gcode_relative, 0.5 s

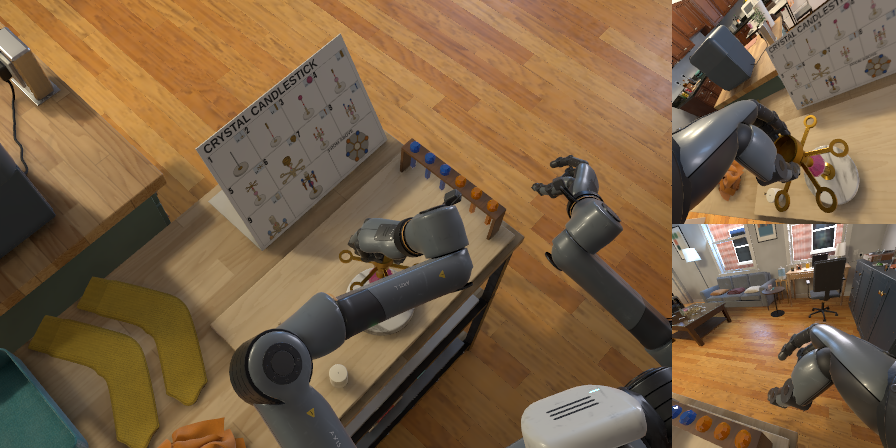R 537 -425 1015, 67 18 -72, 26 -97 0, 29, tips 17 15 124, 26 78 125, 6 43 74, -13 41 66. L 540 -35 1062, -1 -2 -100, -79 -62 2, 40, tips 17 -17 124, 26 -73 125, 6 -73 125, -13 -42 57. Camera 68 270 2229, 43 -20 -88, -48 -88 -4

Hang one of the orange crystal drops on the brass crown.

T1 G91 G1 X-0.1 Y-0.1 Z0.0 A0.0 B0.0 C0.0 S29.1
T2 G91 G1 X-1.2 Y-1.6 Z1.0 A-0.1 B-0.4 C-58.9 S24.8
